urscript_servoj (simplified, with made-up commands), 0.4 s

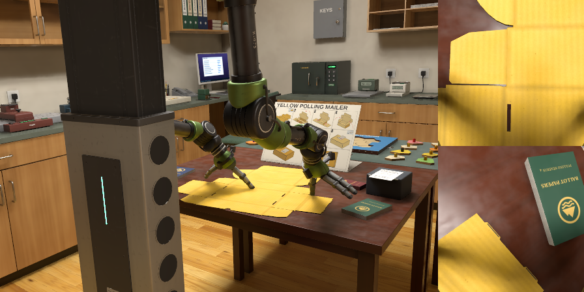R joints 6 -2 80 18 -50 96, 515 -299 28, 23 -44 -87, -51 -81 27, 126, tips 0 -103 127, 12 103 128, -12 103 128. L joints -8 3 71 40 -54 69, 540 119 10, 41 9 -91, -1 -99 -10, 126, tips 0 101 128, 12 -103 128, -12 -103 128. Torso joints 764. Base. Camera -773 -715 501, 81 54 -21, 55 -84 -4
right: servoj([0.1066, -0.0403, 1.3997, 0.3192, -0.8658, 1.6685])
right: rq_move(0)
right: set_thumb([0.000, -0.103, 0.127])
right: set_index([0.012, 0.103, 0.128])
right: set_middle([-0.012, 0.103, 0.128])
left: servoj([-0.1399, 0.0447, 1.2394, 0.6961, -0.9445, 1.2089])
left: rq_move(0)
left: set_thumb([0.000, 0.101, 0.128])
left: set_index([0.012, -0.103, 0.128])
left: set_middle([-0.012, -0.103, 0.128])
set_torso([0.764])
set_base([0.000, 0.000, 0.0000])

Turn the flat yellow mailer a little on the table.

right: servoj([0.1750, 0.0297, 1.4149, 0.4152, -1.0980, 1.3835])
right: set_thumb([0.000, -0.105, 0.125])
right: set_index([0.012, 0.102, 0.129])
right: set_middle([-0.012, 0.102, 0.129])
left: servoj([-0.1448, -0.0180, 1.3548, 0.6706, -0.9786, 1.2608])
left: set_thumb([0.000, 0.102, 0.127])
left: set_index([0.012, -0.102, 0.129])
left: set_middle([-0.012, -0.102, 0.129])
set_base([0.000, 0.000, -0.0003])
